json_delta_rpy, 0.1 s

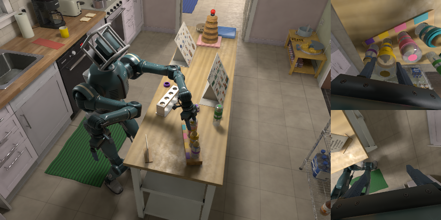R 349 -394 254, 0 -1 -100, 17 -99 1, 110. L 625 68 209, 29 0 -96, 1 100 0, 54. Base. Camera 1091 -897 1297, -42 61 -67, 83 56 0

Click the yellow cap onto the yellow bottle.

{"left": {"position": {"x": 9.3, "y": -0.2, "z": -4.1}, "grip": 0.47}}
